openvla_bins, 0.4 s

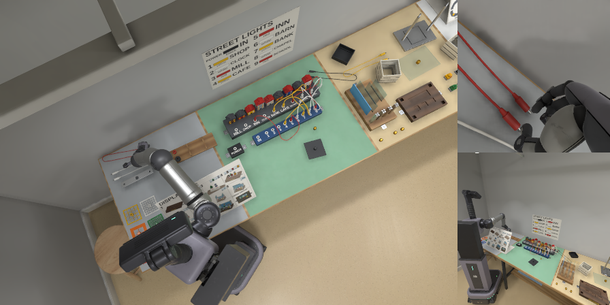R -443 -5 1770, 10 27 96, -17 -94 28, 10, tips 14 23 91, 15 56 92, 5 37 62, -9 34 55. Base. Camera 1687, -9 -27 -96

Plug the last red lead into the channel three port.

125 135 147 127 126 127 32 128 128 128 128 128 128 128 128 128 128 128 128 128 128 128
